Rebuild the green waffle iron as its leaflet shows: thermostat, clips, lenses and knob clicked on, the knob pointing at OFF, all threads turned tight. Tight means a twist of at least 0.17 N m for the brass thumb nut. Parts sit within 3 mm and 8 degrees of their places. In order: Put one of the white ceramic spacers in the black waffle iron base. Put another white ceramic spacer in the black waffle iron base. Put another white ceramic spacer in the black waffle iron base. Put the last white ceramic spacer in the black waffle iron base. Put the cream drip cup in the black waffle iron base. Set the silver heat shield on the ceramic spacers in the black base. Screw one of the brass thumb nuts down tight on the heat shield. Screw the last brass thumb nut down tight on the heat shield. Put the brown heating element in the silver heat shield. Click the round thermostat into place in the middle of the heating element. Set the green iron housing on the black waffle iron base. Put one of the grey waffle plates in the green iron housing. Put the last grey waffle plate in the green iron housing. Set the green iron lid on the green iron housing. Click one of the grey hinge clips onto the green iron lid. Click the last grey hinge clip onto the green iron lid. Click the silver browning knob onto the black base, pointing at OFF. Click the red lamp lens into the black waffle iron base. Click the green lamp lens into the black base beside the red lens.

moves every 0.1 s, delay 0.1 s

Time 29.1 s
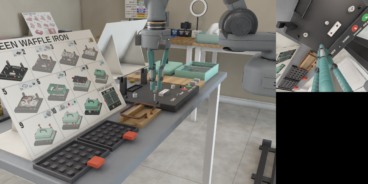C517 R515568491500600500564500577014e551447484

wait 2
R500505500
R500510500
R500512500
R500512500
R501512500
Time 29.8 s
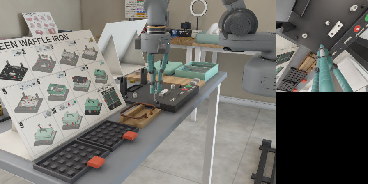C517 R515572491500600500564500577014e548449485

R500512500
R500512500
R500511500
R500507500
hold
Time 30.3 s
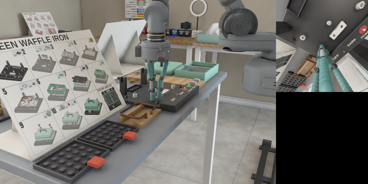C517 R515578491500600500564500577014e543452485

hold
R500500500500500500510
hold
hold
hold
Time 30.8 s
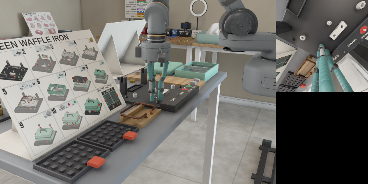C517 R515578491500600500564500577024e542452485

hold
hold
R500487500
R500473501
R500461506
R500456514500500500508
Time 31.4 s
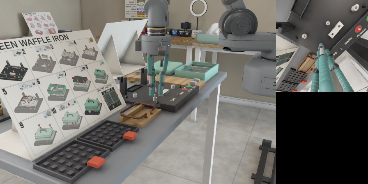C517 R515571491500600500564500577025e547449485

R499461529
R499472541
R499485550
R499494554
R500499556500500499500
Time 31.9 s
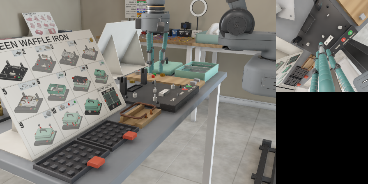C517 R515555510500600500564500577033e560445492

R500500556
R499500555
R499500554
R499500554
R499500555
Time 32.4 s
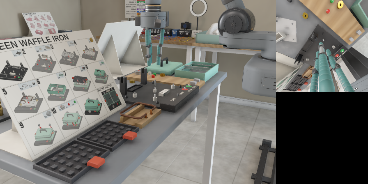C517 R515555537501600499564500577033e557449510

R499500555
R499500554
R499500554501499501500
R499501554
R499504553
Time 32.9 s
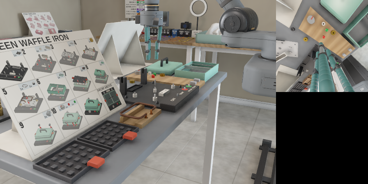C517 R515555569500600500563500577033e554457529

R499510549
R499520535
R499528520
R498526509
R499520503
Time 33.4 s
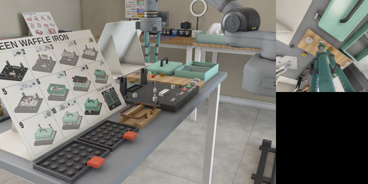C517 R516564588501600499563500577033e552470545

R499511499
hold
R499500499500500500500
R500500500
hold
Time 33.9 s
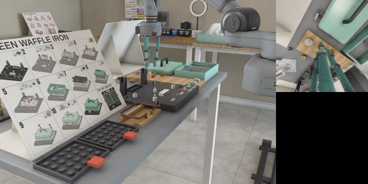C517 R515568588500600500563500577033e551472546

hold
hold
R500510502
R500521503
R500525503
R500521501
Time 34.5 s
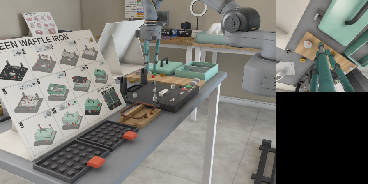C517 R516574589500600500563500577033e550474548

R500511500
hold
R500500500
R500500500500500500476
hold
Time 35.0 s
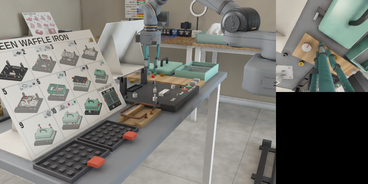C517 R516579589500600500563500577033e549476549

hold
hold
hold
hold
hold
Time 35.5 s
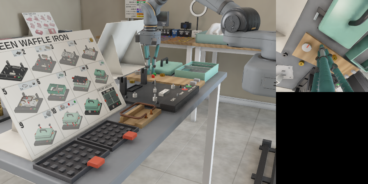C517 R516578589500600500563500577015e549477549

hold
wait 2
R500489500
R500477499
R501466493500498500500
R502463484500497500500
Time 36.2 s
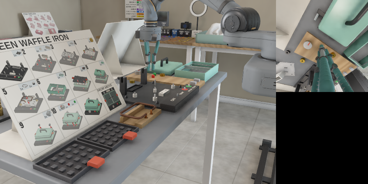C517 R516574589500600500563500577015e550474548

R502469470500494500500
R503480459500492499500
R503491453499491499500
R504497451499491499500
R504500450499491499500
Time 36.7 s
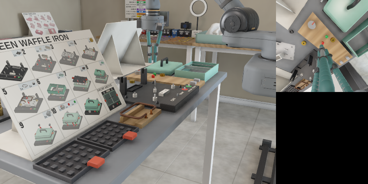C517 R517560570499600501552500585015e554460534

R504500450499490499500
R504500451499490499500
R504502453499491499500
R503509463499493499500
R502516474500495500500
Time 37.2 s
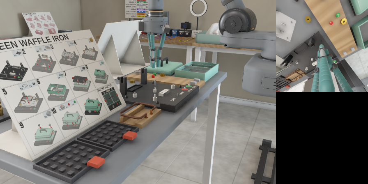C517 R518561544500600501537500593015e556451518

R501518487
R500515496499499500500
R500509500
hold
hold
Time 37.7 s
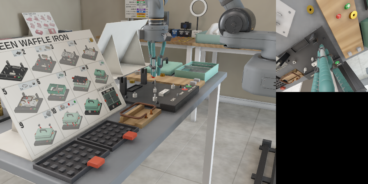C517 R518568539500600500534500594015e553452516

hold
hold
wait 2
R501504500
R501509501
R500512501
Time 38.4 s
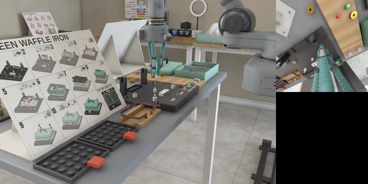C517 R518568539500600500534500594015e553452516

R500512501
R500512500
R500512500
R500512500
R500511500
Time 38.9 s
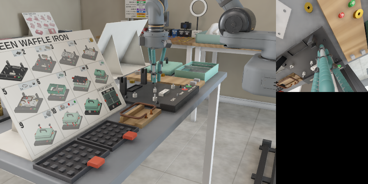C517 R519575539500600500534500594015e549455519

R500507500
hold
hold
R500500500500500500510
hold
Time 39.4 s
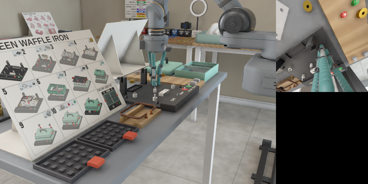C517 R518578539500600500534500594015e548457520

R500500500
hold
hold
hold
R500488500
R500475500
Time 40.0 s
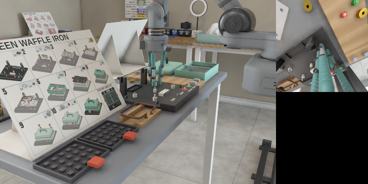C517 R518578539500600500534500594025e548457520

R500462500
R500455500
R495453500
R489457499500501500532
R472474497499502501500
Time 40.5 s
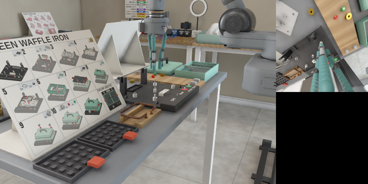C517 R518561539500600500534500594025e558449513

R456491495498502501500
R448501495497502501500
R447502494498502502500
R448500494498502504500
R448499494498502504500
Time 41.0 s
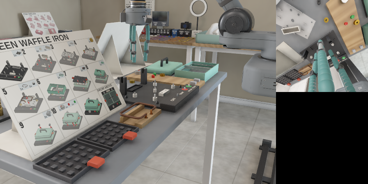C517 R496552538498600497537503593056e547455514

R447500496498503504500
R447502495498502503500
R453502495498502503500
R459502497499502503500
R470509498
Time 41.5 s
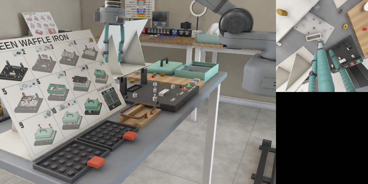C517 R470552535494600493541509591057e529473516

R484522499500500502500
R494528501500500502500
R499523502
R500515501
hold
